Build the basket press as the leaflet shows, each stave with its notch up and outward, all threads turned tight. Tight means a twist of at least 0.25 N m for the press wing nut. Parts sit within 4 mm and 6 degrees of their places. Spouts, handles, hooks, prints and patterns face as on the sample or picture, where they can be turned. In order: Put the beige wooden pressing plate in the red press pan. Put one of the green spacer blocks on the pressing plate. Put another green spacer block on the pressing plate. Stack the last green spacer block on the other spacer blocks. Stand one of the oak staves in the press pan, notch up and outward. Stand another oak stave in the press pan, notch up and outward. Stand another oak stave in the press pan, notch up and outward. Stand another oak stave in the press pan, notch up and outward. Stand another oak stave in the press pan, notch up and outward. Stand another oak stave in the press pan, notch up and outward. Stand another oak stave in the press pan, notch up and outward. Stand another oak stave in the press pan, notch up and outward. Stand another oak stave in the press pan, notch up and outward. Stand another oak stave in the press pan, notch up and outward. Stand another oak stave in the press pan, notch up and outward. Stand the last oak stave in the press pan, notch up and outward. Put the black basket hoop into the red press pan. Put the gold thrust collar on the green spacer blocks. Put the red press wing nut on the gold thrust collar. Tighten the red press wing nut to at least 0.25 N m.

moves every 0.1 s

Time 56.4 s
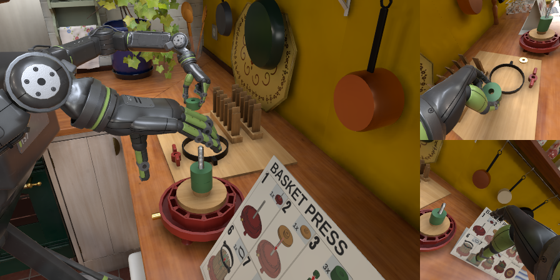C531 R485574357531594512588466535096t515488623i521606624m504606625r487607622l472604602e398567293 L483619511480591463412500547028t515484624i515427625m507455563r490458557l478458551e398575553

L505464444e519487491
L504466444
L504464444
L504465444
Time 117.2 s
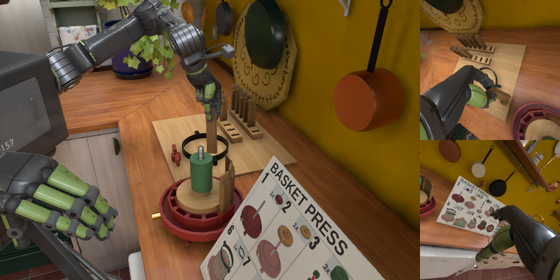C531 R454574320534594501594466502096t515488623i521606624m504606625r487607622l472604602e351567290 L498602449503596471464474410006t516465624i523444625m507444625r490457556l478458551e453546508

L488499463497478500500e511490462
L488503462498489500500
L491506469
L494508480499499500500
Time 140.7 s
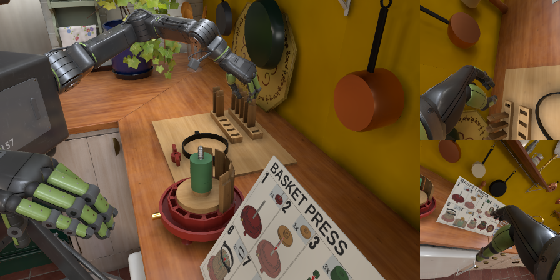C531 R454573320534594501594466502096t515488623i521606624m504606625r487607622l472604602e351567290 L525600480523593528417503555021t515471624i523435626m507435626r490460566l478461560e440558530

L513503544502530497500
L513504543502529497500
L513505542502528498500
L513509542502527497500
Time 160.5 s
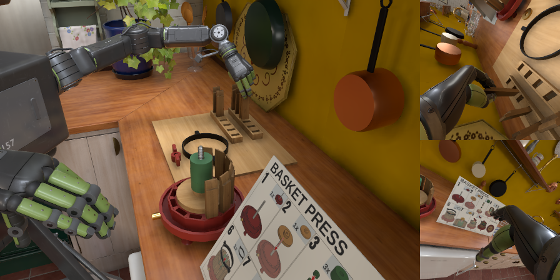C531 R454573320534594501594466502096t515488623i521606624m504606625r487607622l472604602e351567290 L528612514542591506480503598006t515464624i524443626m506443625r490459557l479460552e432571539

L465487450504527502500
L465491449505531502500
L465493449505532502500r500499499l500499499e511490491
L465493449505532502500e512488489
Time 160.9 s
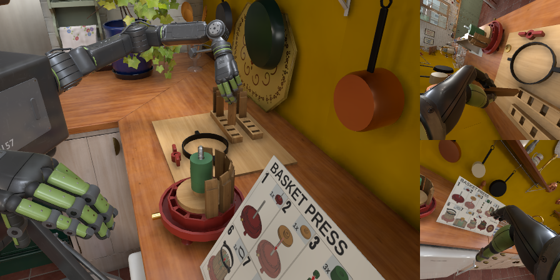C531 R454573320534594501594466502096t515488623i521606624m504606625r487607622l472604602e351567290 L514608491539592495523496597006t515464624i524443626m506443625r490458557l478459551e433569538

L464493449506532501500e514488487
L464494449506532500500e517488484
L465494450505532499500e517487482
L465494451504532499500e519488479
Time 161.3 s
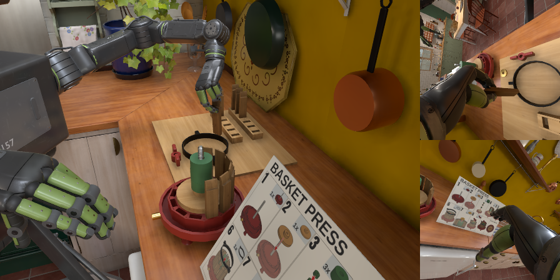C531 R454574320534594501594466502096t515488623i521606624m504606625r487607622l472604602e351567290 L500606469534593486565488575006t515464624i524443626m506443625r490458556l478458551e440563532

L466493451504531498500e520485475
L466493451504531497500
L466493451504531496500
L466493451503531496500
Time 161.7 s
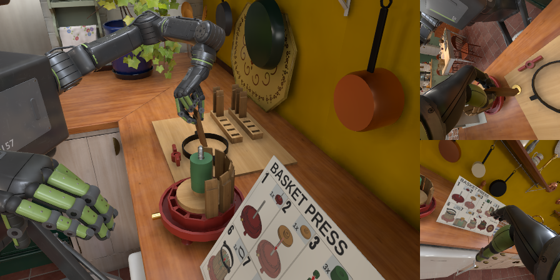C531 R454574320534594501594466502096t515488623i521606624m504606625r487607622l472604602e351567290 L486603446529593477591480537006t515464624i524443626m506443625r490458556l478458551e449557520

L466493451503531496500e520484460
L465494451502531495500e518482456
L465494450501528495500e516484452
L466496449500523496500e513487452
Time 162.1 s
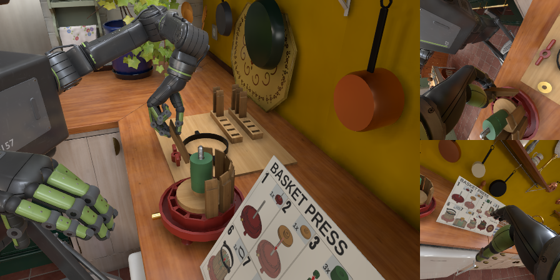C531 R454573319534594501594466502096t515488623i521606624m504606625r487607622l472604602e351567290 L474601427524592470596474497006t515464624i524443626m506443625r490458556l478458551e458550502

L472502455500513498500e510492457
L481508463e508498465
L492512476e506503476
L499512487499500500500
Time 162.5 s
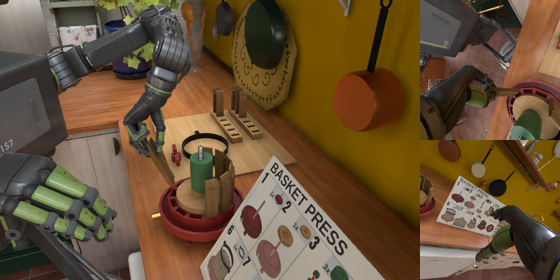C531 R454574319534594501594466502096t515488623i521606624m504606625r487607622l472604602e351567290 L465603407521592467594471481006t515464624i524443626m506443625r490458556l478458551e462549487

L501507496
hold
hold
L499499502
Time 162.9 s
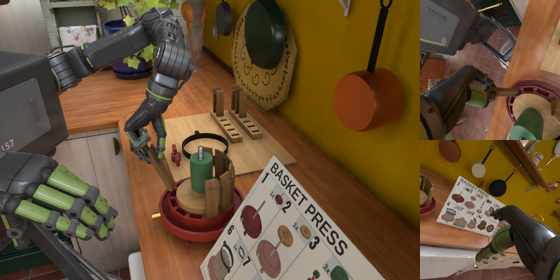C531 R454574319534594501594466502096t515488623i521606624m504606625r487607622l472604602e351567290 L465606405521592467594471481006t515464624i524443626m506443625r490458556l478458551e463550485

hold
hold
L500500502
L500500503
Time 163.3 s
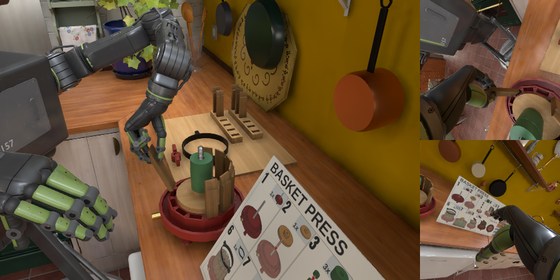C531 R454574319534594501594466502096t515488623i521606624m504606625r487607622l472604602e351567290 L465606405521592466594471481006t515464624i524443626m506443625r490458556l478458551e463550486

hold
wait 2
L500500502
L501502501501499500500
L502503501
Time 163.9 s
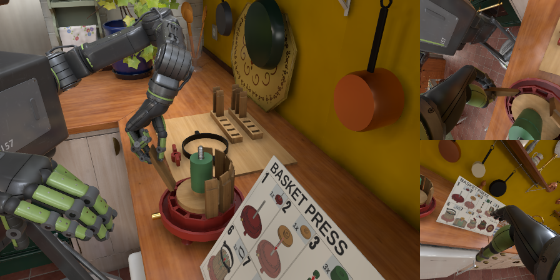C531 R454574319534594501594466502096t515488623i521606624m504606625r487607622l472604602e351567290 L465607406521592467594471481006t515464624i524443626m506443625r490458556l478458551e463550486

L502504500501499501500i498512495m500509496r500499500
L503504500501499501500
L501503500
L500502501
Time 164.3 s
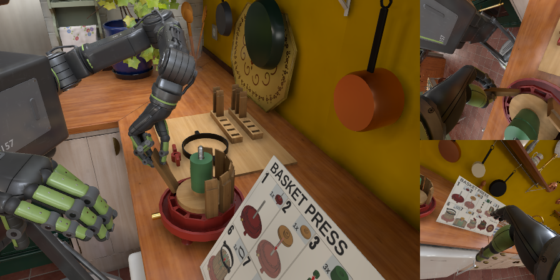C531 R454574319534594501594466502096t515488623i521606624m504606625r487607622l472604602e351567290 L467609405521593469595473482006t515465624i525444625m507442625r490457556l478458551e463551484

L499501501499500500500
L499500501497501500500
L499500502495502501500
L500500506494502501500
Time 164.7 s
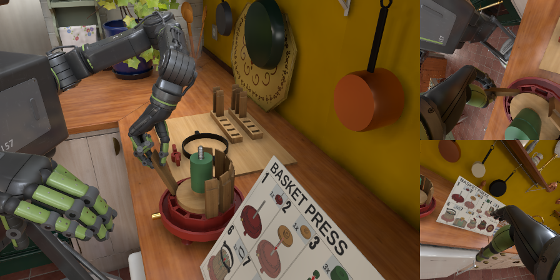C531 R454574319534594501594466502096t515488623i521606624m504606625r487607622l472604602e351567290 L467610405520592465595473482006t515465624i525444625m507442625r490457556l478458551e464553486

L501500508494502501500
L502500508494502501500
L500500507494502501500
L498499506497501502500
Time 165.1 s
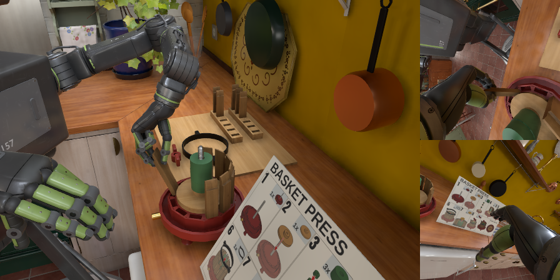C531 R454574319534594501594466502096t515488623i521606624m504606625r487607622l472604602e351567290 L467610407518588456594472482006t515465624i525444625m507442625r490457556l478458551e463556492

L498499504499500503500t504480493e500501501
L501499502501500505500e501501497
L504499501501500506500
L505500500502500506500
